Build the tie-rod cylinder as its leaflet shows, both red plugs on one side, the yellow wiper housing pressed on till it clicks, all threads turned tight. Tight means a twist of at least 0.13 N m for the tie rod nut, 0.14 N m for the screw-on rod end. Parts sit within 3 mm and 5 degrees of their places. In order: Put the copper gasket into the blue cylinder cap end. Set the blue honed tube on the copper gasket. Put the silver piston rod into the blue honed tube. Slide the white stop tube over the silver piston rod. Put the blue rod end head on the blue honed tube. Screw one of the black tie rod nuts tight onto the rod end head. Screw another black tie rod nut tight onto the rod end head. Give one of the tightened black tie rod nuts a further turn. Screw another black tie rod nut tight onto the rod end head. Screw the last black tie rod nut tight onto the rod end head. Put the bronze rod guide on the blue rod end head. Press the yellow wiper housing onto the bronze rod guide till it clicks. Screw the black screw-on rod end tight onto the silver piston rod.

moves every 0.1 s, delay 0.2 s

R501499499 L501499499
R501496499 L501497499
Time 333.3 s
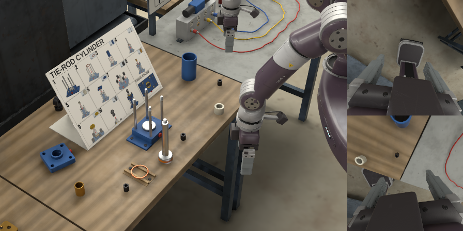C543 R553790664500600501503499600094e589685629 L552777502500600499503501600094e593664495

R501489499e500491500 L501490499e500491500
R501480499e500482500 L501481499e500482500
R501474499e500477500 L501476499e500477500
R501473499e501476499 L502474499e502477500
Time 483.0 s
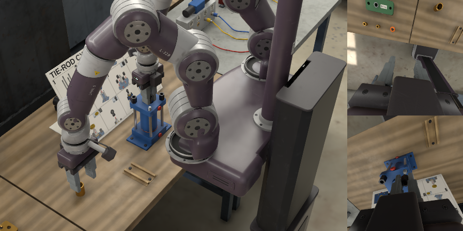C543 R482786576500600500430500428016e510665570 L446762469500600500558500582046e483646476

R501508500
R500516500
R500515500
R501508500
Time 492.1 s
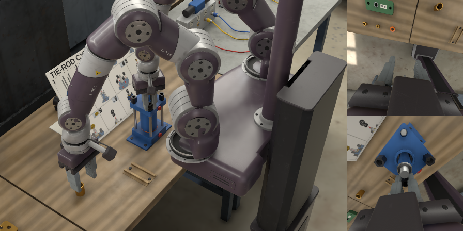C543 R482793576499600500598501521016e507671571 L446762469500600500558500582046e483646476

R501499499500559500500
R501499499500558500500
R500499499500558499500
R500499499500554499500
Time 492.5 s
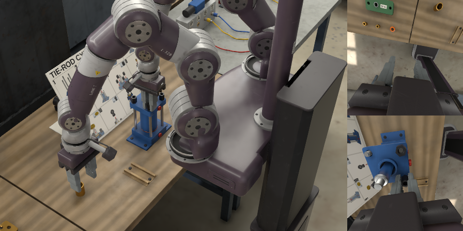C543 R482793576499600500579501438016e507671571 L446762469500600500558500582046e483646476

R500499500500534500500
R500499500500512500500
hold
hold
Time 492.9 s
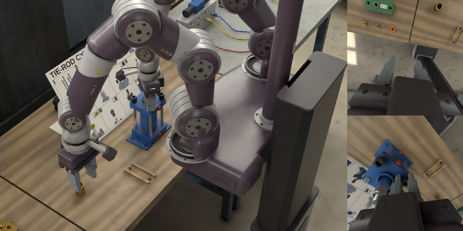C543 R482793576500600500529500404016e507671571 L446762469500600500558500582046e483646476

R500499500500499500510
R500499500500499500509
hold
hold
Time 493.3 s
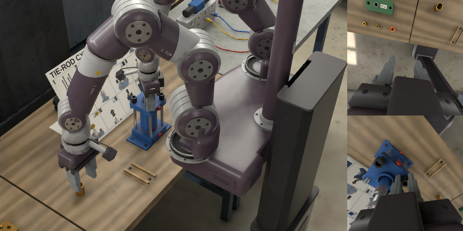C543 R482793576499600500527500404026e507671571 L446762469500600500558500582046e483646476

R502500500500496500500
R502499500500476500500
R502499500500454500500
R502499500499444500500
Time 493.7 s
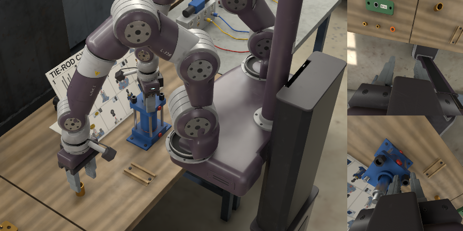C543 R482793576500600500534500406025e507671571 L446762469500600500558500582046e483646476

R501499500499442500500
R501499500500442500500
R501500500500442500500
R502500500499442500500
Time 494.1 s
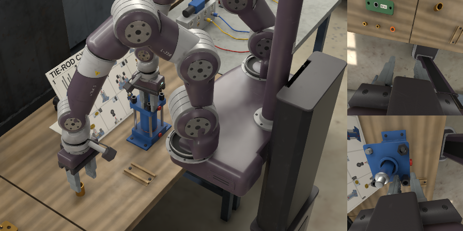C543 R482793576500600500587500451025e507671571 L446762469500600500558500582046e483646476

R502499500499442500500
R501499501499442501500
R501499501500442501500
R502499500500441500500
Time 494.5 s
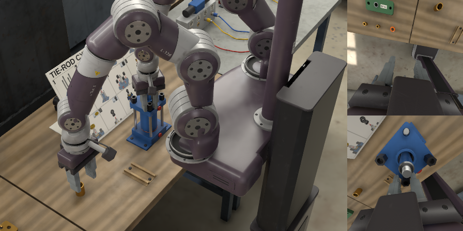C543 R482793576500600500589500546025e507671571 L446762469500600500558500582046e483646476

R502499499500441500500
R501499500500442500500
R501499501500442500500
R501500500500442500500
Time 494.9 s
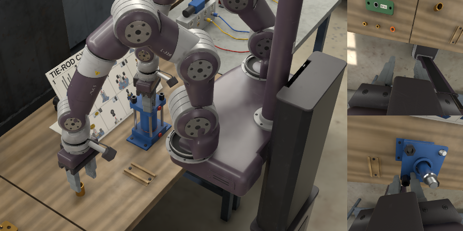C543 R482793576500600500522500598025e507671571 L446762469500600500558500582046e483646476

R502500500499443500500
R502499500499442500500e497499501 Le501500500
R501499501500442501500
R501499500500442501500
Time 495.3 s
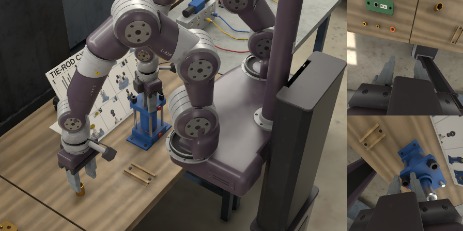C543 R482793576500600500440500580025e507672571 L446762469500600500558500582046e483646476

R502499500500442500500
R502499500500441500500
R501499500500442500500
R501499500499442500500
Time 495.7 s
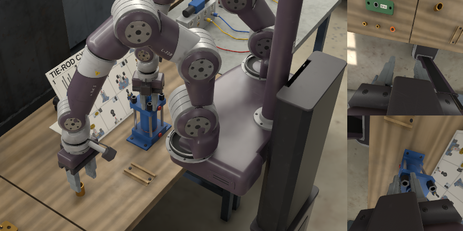C543 R482793576500600500401500516025e506671571 L446762469500600500558500582046e483647476

R502499500499446501475
R502500501500466501500
R501500501500488500500
hold
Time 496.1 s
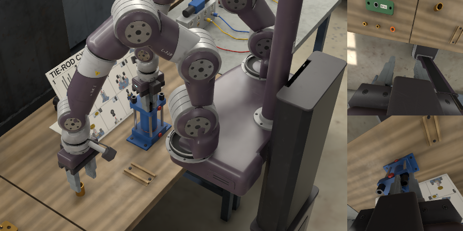C543 R482793576500600500427500431016e506671571 L446762469500600500558500582046e484646476

R500499501500504501500
R500500501501524501500
R500500501501547500500
R500500501501557500500
